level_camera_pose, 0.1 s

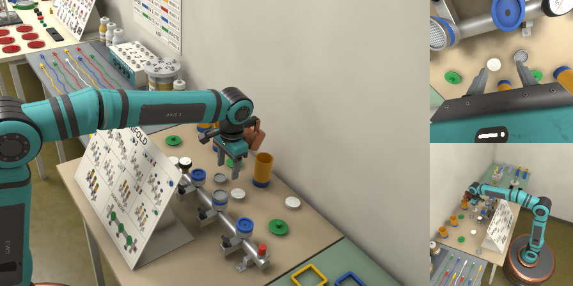R 83 796 920, 0 100 -1, -56 1 83, 62. Base. Camera 901, 3 61 80, 100 -5 0
R521699480500600499444501583062 B500500500

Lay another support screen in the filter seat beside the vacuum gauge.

R517710492500600500444500583062
